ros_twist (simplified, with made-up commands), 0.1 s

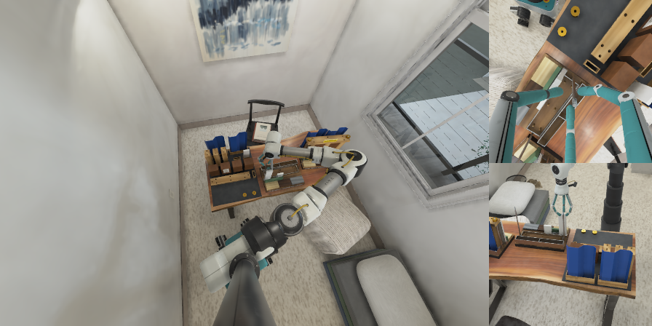R 379 -421 997, -2 2 -100, 98 -22 -3, 29, tips 0 -21 199, 18 10 199, -18 10 199. Base. Camera 28 -44 2011, 39 -22 -89, -50 -86 0

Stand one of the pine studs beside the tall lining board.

twist: {linear: {x: 0.064, y: 0.052, z: 0.007}, angular: {x: 0.01, y: 0.01, z: 0.21}}
gripper: {position: 0.029}
thumb: {thumb_x: 0.000, thumb_y: 0.000, thumb_z: 0.000}
index: {index_x: 0.000, index_y: 0.000, index_z: 0.000}
middle: {middle_x: 0.000, middle_y: 0.000, middle_z: 0.000}
cmd_vel: {linear: {x: 0.000, y: 0.000}, angular: {z: 0.00}}
